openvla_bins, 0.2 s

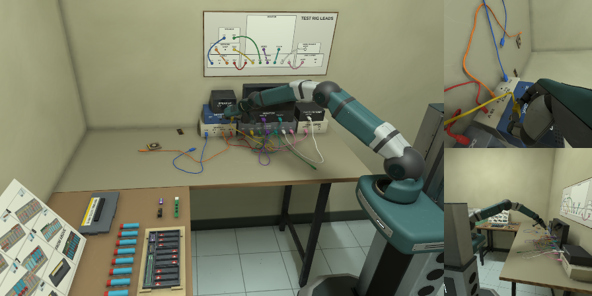R 52 -149 1607, 6 27 96, -100 -5 8, 4, tips 18 33 107, 18 58 109, 6 45 63. Base. Camera 1633, 2 -86 -51

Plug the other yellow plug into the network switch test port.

124 134 136 128 128 131 0 128 128 128 128 128 128 128 128 128 128 128 128
